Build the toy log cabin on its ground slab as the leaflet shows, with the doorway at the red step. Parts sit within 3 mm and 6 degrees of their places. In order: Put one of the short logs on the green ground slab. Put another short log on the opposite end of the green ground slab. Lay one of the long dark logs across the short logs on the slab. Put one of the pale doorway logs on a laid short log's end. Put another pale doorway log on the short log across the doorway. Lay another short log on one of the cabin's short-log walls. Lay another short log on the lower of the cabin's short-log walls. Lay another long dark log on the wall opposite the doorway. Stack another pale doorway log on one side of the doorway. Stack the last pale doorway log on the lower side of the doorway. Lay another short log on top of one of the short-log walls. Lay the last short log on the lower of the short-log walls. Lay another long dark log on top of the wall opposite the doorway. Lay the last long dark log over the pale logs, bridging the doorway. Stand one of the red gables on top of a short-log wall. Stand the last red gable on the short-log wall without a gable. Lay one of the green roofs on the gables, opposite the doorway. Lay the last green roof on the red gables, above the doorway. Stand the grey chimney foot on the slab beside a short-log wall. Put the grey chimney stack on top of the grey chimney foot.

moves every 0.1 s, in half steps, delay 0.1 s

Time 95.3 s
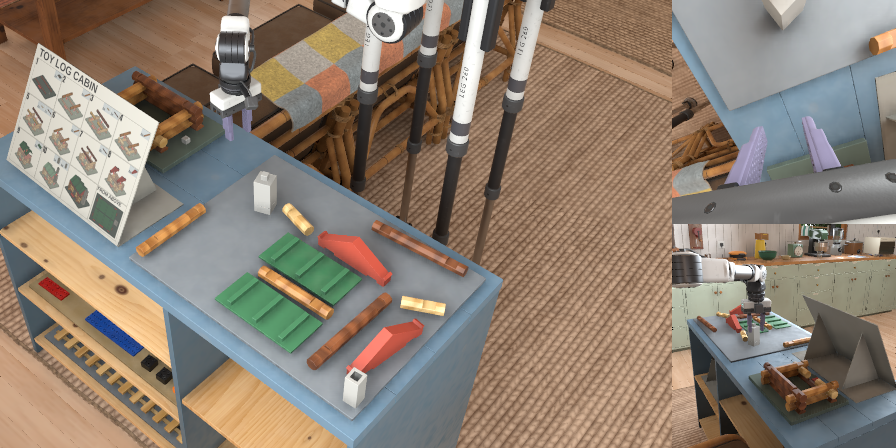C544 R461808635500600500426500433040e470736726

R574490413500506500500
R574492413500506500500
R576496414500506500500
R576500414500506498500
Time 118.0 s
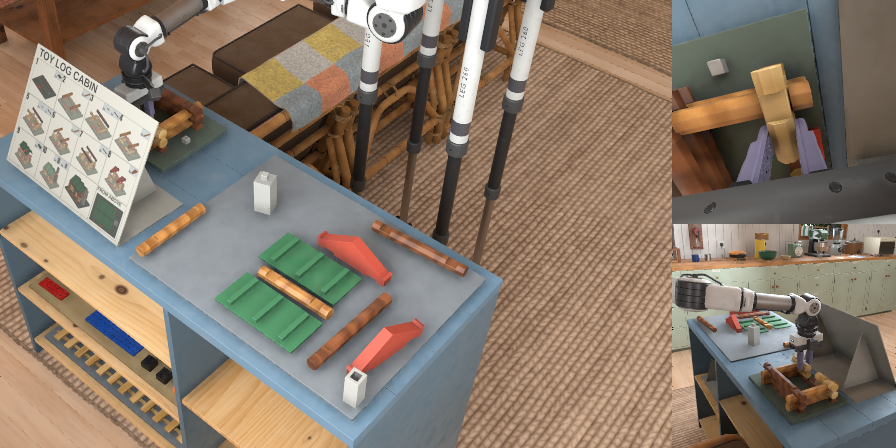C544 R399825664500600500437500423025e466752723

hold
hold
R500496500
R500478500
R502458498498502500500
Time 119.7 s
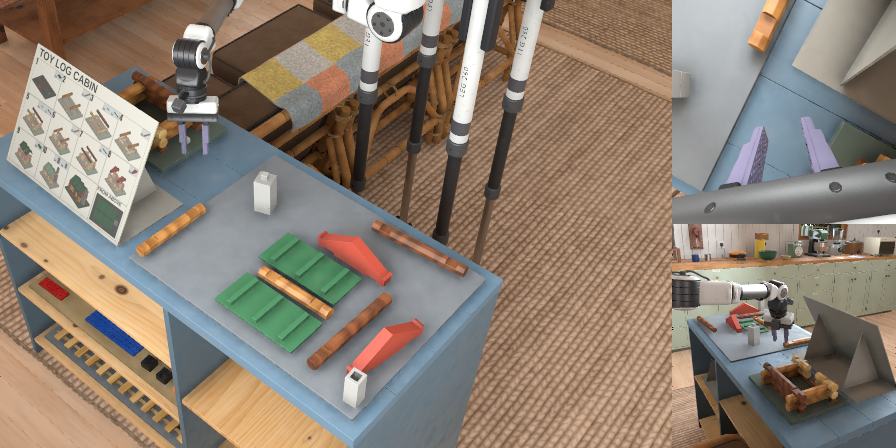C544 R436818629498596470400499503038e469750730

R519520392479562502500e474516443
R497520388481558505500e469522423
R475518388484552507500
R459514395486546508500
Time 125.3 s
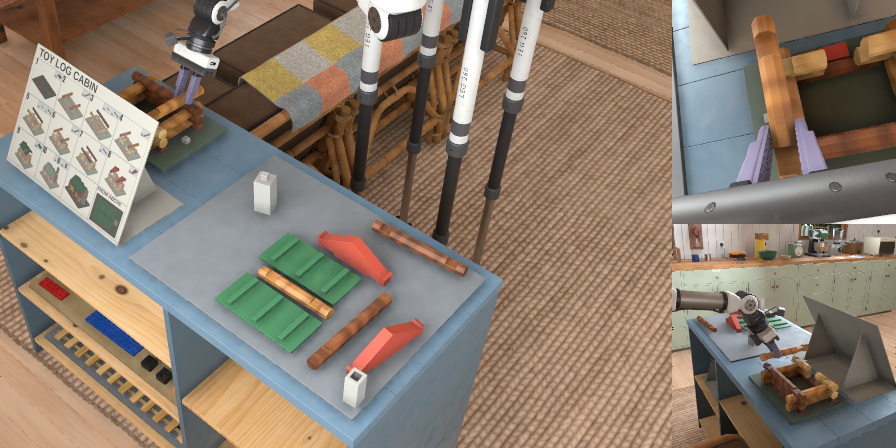C544 R421814675469587461423501563025e500748763

hold
hold
hold
R502510500
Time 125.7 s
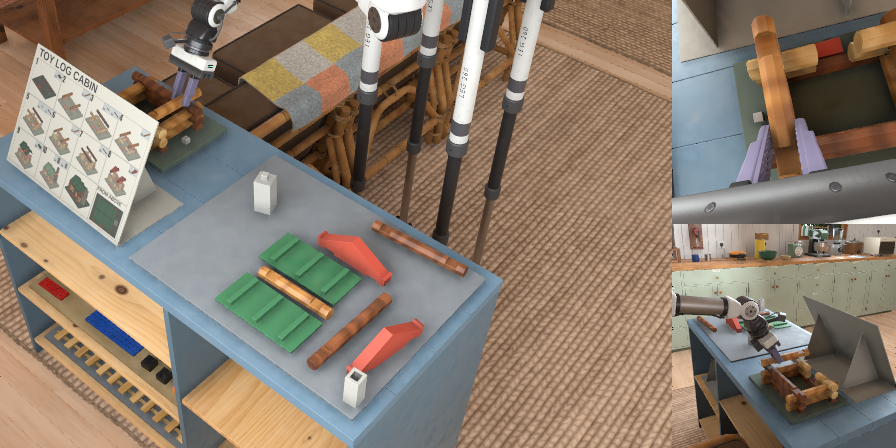C544 R420816677468587461423500563025e500749763

R502520500
R502522500
R500514500
R500512500
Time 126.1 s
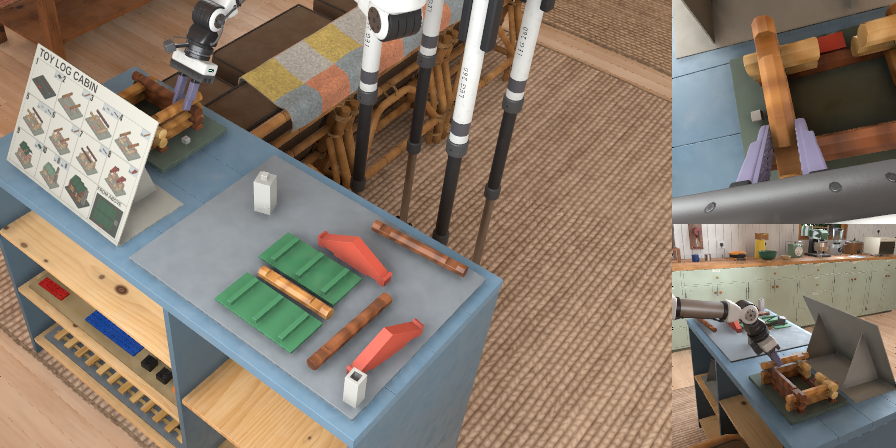C544 R420819677468587461423500563025e500750763

R500514500
hold
hold
R500492500
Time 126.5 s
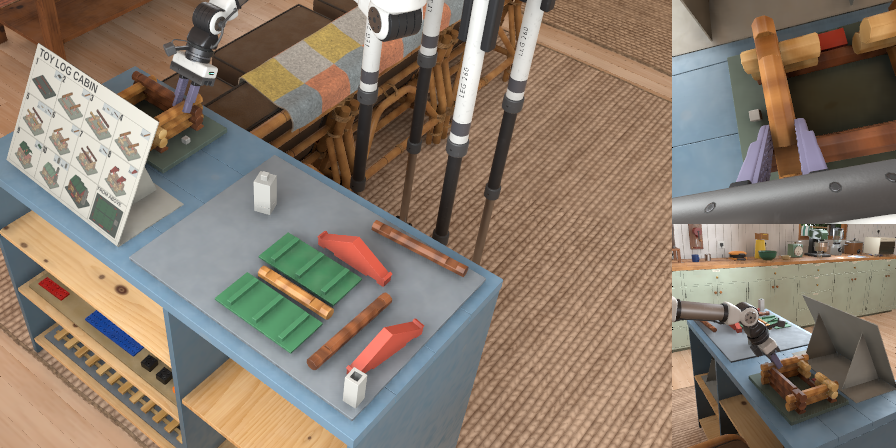C544 R420821677468587461423500563025e500751763

R500480500
R500474500
R500480500
R500490500
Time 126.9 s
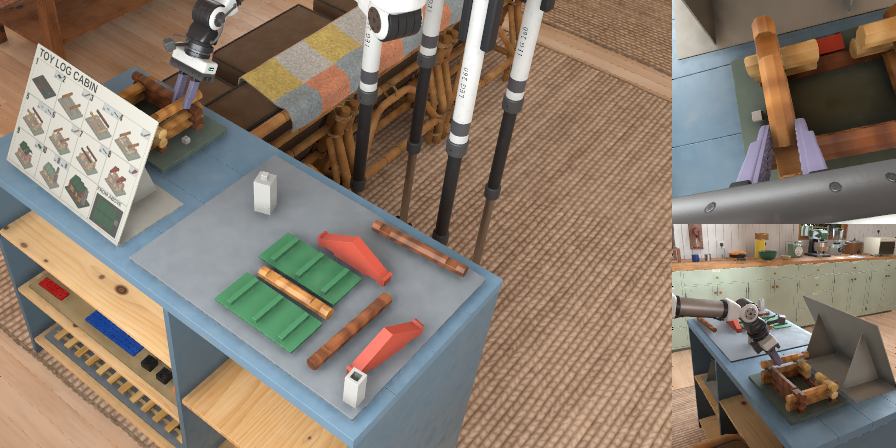C544 R420817677468587461423500563025e500749763

R500496500
hold
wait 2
R500508500
R500514500
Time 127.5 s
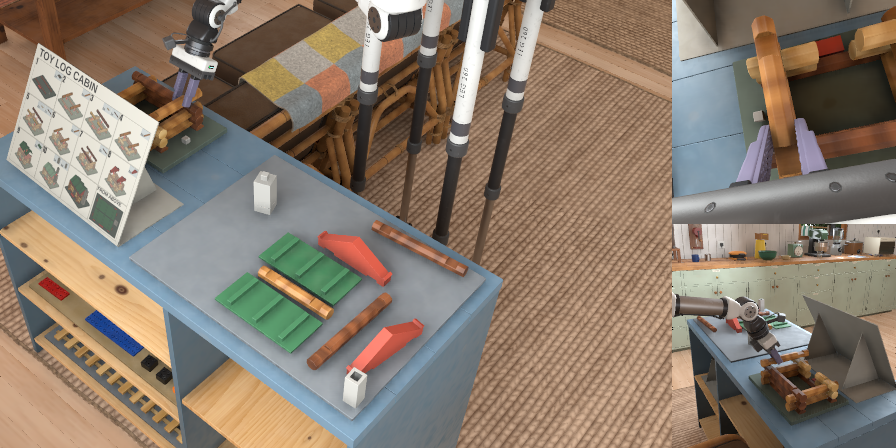C544 R420817677468587461423500563025e501749763

R500516500
R500514500
R500514500
R500514500
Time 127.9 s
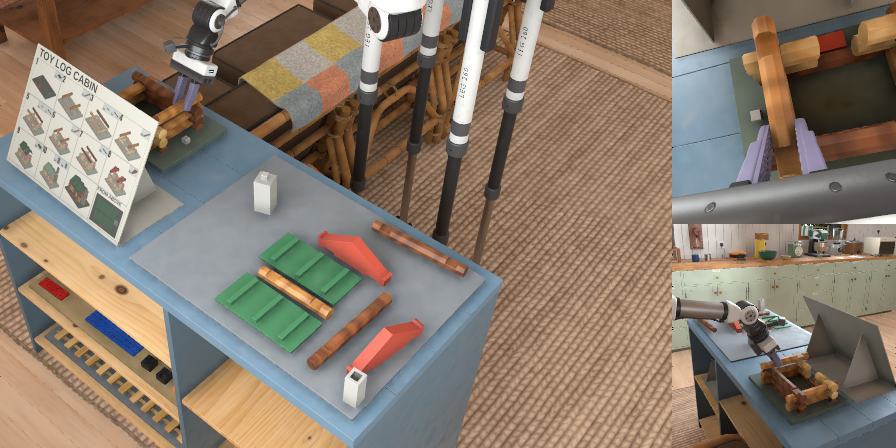C544 R420820677468587461423500563025e500750763

hold
R500504500
hold
hold
R500504498500500500512
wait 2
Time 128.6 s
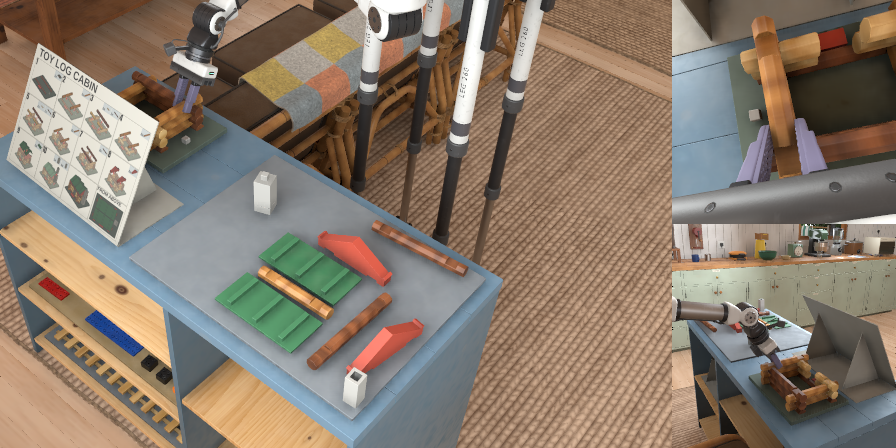C544 R420821677468587462423500563025e500751763

hold
hold
hold
R500488500
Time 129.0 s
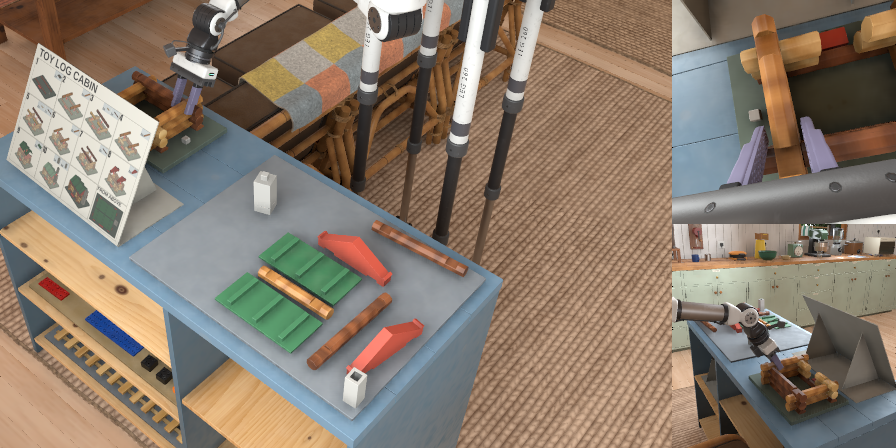C544 R420822677468587462423500563037e500751763

R500466500
R505448495500496500500
R511444486502494498500
R525456462503488496491
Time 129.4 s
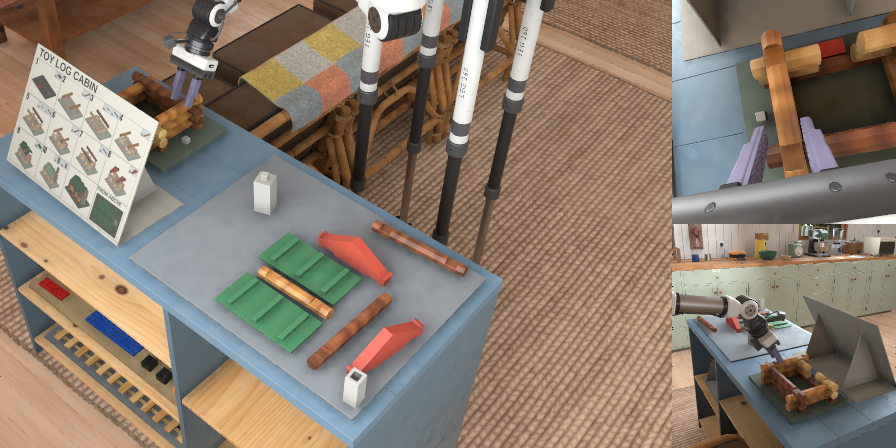C544 R421813675469587461421500562037e500747763

R540474432505478497500
R556488410507470495500
R562492401511468496500
R562494399511466496500
